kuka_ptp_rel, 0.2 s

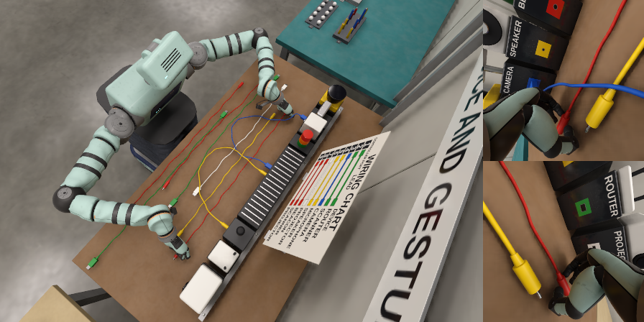R joints 87 98 -65 107 79 -74 56, 617 -454 0, 1 -41 -91, 100 0 1, 10, tips 14 23 91, 14 56 92, 5 36 62. L joints 86 82 -56 116 83 -103 81, 613 328 0, 2 40 -91, -100 -1 -2, 10, tips 14 -23 90, 14 -56 92, 5 -37 62. Torso joints 69. Base. Camera 778 -371 1025, -17 33 -93, 81 58 6

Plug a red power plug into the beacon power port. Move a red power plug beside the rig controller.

R: GRIP(3.2)
R: SET_thumb({thumb_x 0.8, thumb_y 5.5, thumb_z -0.5})
R: SET_index({index_x 1.1, index_y -4.0, index_z -0.1})
L: GRIP(3.5)
L: SET_thumb({thumb_x 0.0, thumb_y -4.4, thumb_z -0.2})
L: SET_index({index_x 0.8, index_y 5.4, index_z -0.4})
